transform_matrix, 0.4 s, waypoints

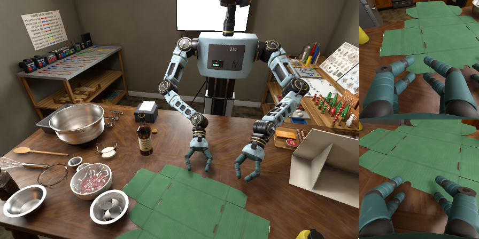R 657 -74 919, 82 9 -57, 12 -99 1, 60, tips 19 -38 131, 19 38 131, -19 38 131, -19 -38 131. L 706 109 962, 75 -33 -58, -40 -91 0, 16, tips 18 16 131, 19 -16 131, -19 -16 131, -19 16 131. Base. Camera 1249 -32 1581, -81 -17 -56, -20 98 -1
right matrix: 0.563 0.117 0.818 0.657 0.077 -0.993 0.089 -0.074 0.823 0.013 -0.568 0.919; gripper: 0.060; thumb: 0.019 -0.038 0.131; index: 0.019 0.038 0.131; middle: -0.019 0.038 0.131; ring: -0.019 -0.038 0.131
left matrix: 0.526 -0.404 0.748 0.706 -0.234 -0.915 -0.330 0.109 0.818 -0.001 -0.575 0.962; gripper: 0.016; thumb: 0.018 0.016 0.131; index: 0.019 -0.016 0.131; middle: -0.019 -0.016 0.131; ring: -0.019 0.016 0.131
base: 0.000 0.000 0.000

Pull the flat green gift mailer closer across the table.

right matrix: 0.572 0.115 0.812 0.657 0.064 -0.993 0.096 -0.077 0.818 -0.003 -0.575 0.932; gripper: 0.050; thumb: 0.019 -0.033 0.131; index: 0.019 0.033 0.131; middle: -0.019 0.032 0.131; ring: -0.019 -0.030 0.130
left matrix: 0.550 -0.367 0.750 0.703 -0.184 -0.929 -0.320 0.124 0.814 0.038 -0.579 0.965; gripper: 0.038; thumb: 0.018 0.028 0.131; index: 0.019 -0.028 0.131; middle: -0.019 -0.028 0.131; ring: -0.019 0.028 0.131
